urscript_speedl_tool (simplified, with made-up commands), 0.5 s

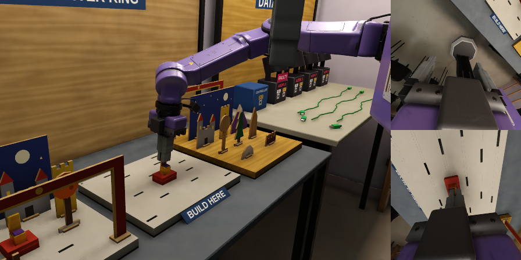R -71 371 834, -8 100 0, -77 -6 64, 4. L 111 42 437, 0 100 0, 19 0 98, 94. Base. Camera 1283, 1 33 94, 100 -4 0

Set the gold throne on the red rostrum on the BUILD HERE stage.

right: speedl(in_tool([0.007, 0.007, 0.006, 0.08, -0.07, 0.00]), a=5)
right: rq_move(254)
left: speedl(in_tool([0.000, 0.000, 0.000, 0.00, 0.00, 0.00]), a=5)
left: rq_move(0)
set_base([0.000, 0.000, 0.000])
